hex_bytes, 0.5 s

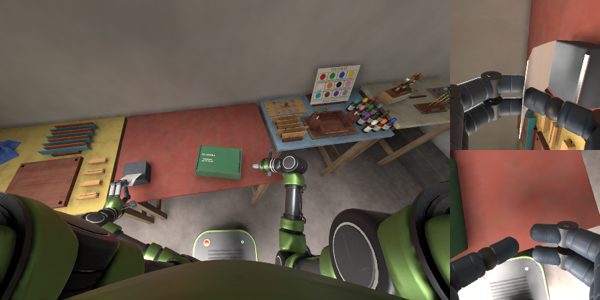R 201 769 363, 3 94 34, 99 0 -10, 10, tips 0 -14 130, 12 13 131, -12 14 131. L -443 695 256, -9 26 96, 2 97 -26, 0, tips 0 6 127, 12 -6 130, -12 -6 130. Base. Camera 881, 0 85 52, 100 0 0

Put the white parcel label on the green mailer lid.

800800800800800800EA8800800800800800800800800800CD26DCAD860EA35898FFD80080080080080D7FF800800800800800800
